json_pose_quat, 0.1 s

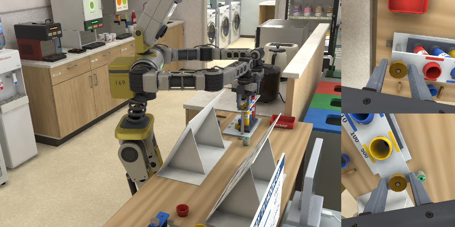R 499 21 161, 0 0 -100, 85 -53 0, 38. L 579 231 161, 0 0 -100, -45 -89 0, 38. Base. Camera 334 -1671 804, -10 92 -37, 99 10 -4
{"right": {"position": [0.499, 0.021, 0.161], "rotation": [0.001, -0.876, -0.482, 0.000], "gripper": 0.038}, "left": {"position": [0.579, 0.231, 0.161], "rotation": [0.001, -0.973, 0.231, 0.000], "gripper": 0.038}, "base": [0.000, 0.000, 0.000]}

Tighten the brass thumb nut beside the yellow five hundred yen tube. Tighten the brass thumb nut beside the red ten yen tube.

{"right": {"position": [0.499, 0.022, 0.161], "rotation": [0.001, -0.751, -0.661, 0.000]}, "left": {"rotation": [0.001, -1.000, 0.006, 0.000]}}
